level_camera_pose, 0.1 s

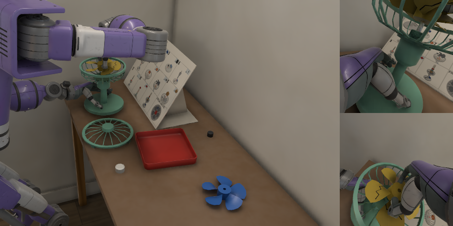R -230 629 1325, 0 100 0, -37 0 93, 23, tips 16 21 107, 17 72 107, 7 46 67, -10 42 57. L -224 781 1323, 86 49 -9, -21 19 -96, 96, tips 18 7 123, 21 -106 124, 4 -106 125, -13 -107 122. Base. Camera 822, 4 53 85, 100 -7 0
R442657581500600500463500593023t500500500i500500500m500500500r500500500 L444695581586549491479519404096t500500500i500500500m500500500r500500500 B500500500

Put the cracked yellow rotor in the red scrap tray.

R443651581500600500464500593008t501504499i500495498m500500498r500500499 L444696581586550491479519404096t492500499r498502500
